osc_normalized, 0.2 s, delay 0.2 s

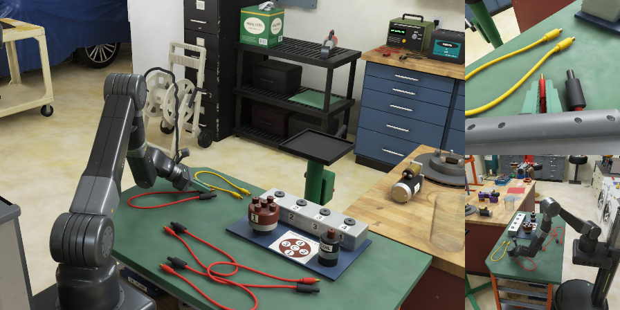R 676 161 15, 63 -54 -56, -65 -76 0, 9. Base. Camera -503 -879 904, 71 56 -43, 63 -78 2

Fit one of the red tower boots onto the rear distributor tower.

[-0.015, -0.044, 0.146, 0.051, 0.012, -0.053, 1.00, 0.000, 0.000, 0.000]
